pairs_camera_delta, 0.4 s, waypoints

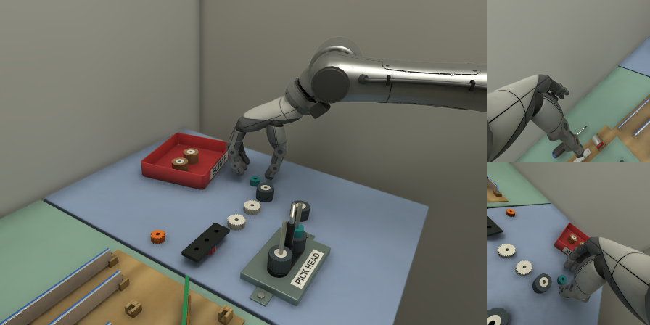R 22 13 691, -7 88 48, -94 -22 26, 36, tips 14 25 134, 25 77 135, 7 77 135, -11 78 131. L -333 15 186, -5 88 47, 74 35 -58, 104, tips 9 10 133, 25 -112 135, 6 -113 135, -11 -113 131. Base. Camera 1220, 5 -88 -48

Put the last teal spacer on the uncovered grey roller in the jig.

R: position x=+0 y=+14 z=+6 grip=-23 thumb thumb_x=+2 thumb_y=+13 thumb_z=+0 index index_x=+0 index_y=-13 index_z=+0 middle middle_x=+0 middle_y=-13 middle_z=+0 ring ring_x=+0 ring_y=-13 ring_z=+0 | L: position x=+0 y=+0 z=+0
